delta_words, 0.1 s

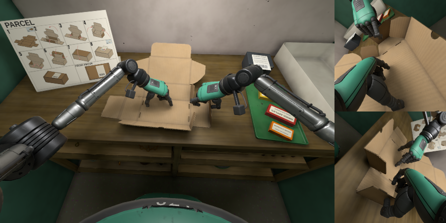R 155 489 374, 14 97 18, -97 10 21, 25, tips 19 19 106, 17 74 107, 6 44 74, -9 40 66, -21 39 59. L -34 526 416, 2 100 2, -100 2 -1, 65, tips 18 10 122, 16 -97 126, 6 -44 75, -10 -40 66, -21 -39 60. Base. Head 3 50. Camera 541, 0 81 58, 100 0 0

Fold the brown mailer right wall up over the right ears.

R left 1 away 2 tipaway 0 open 1t499499501i500500500m500500500l500500500 L left 2 down 13 near 1 tipleft 1 close 1t500499501i500501500m500500501r500500500l500500500 B500500500
